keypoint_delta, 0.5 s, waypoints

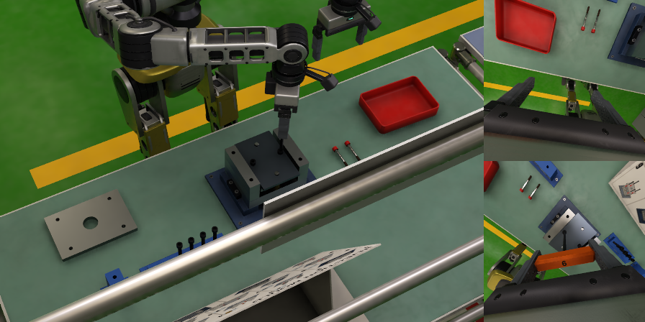R 114 1212 1040, 0 100 0, -10 0 -100, 89. L 250 1243 1282, 0 100 0, -88 0 -47, 110. Base. Camera 2374, 2 80 60, 100 -2 0

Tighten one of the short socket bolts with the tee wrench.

R499500500402500437600500563 L500500499495499498503500503
